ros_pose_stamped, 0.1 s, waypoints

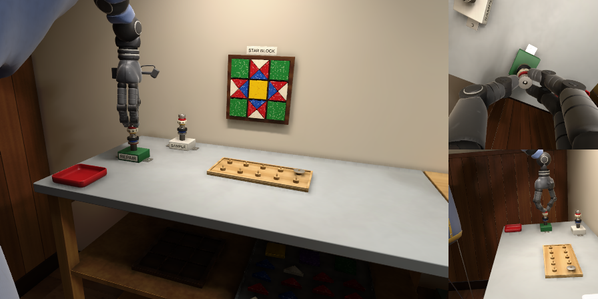R 624 336 126, -1 0 -100, -72 -69 1, 11, tips 0 -17 176, 15 16 177, -15 16 177. Camera 105 -457 331, 74 60 -31, 64 -77 3
pose: {position: {x: 0.6243, y: 0.3358, z: 0.1259}, orientation: {x: 0.920, y: -0.393, z: -0.006, w: 0.003}}
gripper: {position: 0.0110}
thumb: {thumb_x: 0.0000, thumb_y: -0.0175, thumb_z: 0.1758}
index: {index_x: 0.0152, index_y: 0.0165, index_z: 0.1774}
middle: {middle_x: -0.0152, middle_y: 0.0155, middle_z: 0.1771}

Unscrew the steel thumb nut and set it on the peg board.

pose: {position: {x: 0.6237, y: 0.3351, z: 0.1264}, orientation: {x: 0.976, y: -0.219, z: -0.008, w: 0.001}}
gripper: {position: 0.0007}
thumb: {thumb_x: 0.0000, thumb_y: 0.0056, thumb_z: 0.1648}
index: {index_x: 0.0152, index_y: -0.0006, index_z: 0.1695}
middle: {middle_x: -0.0152, middle_y: -0.0004, middle_z: 0.1702}
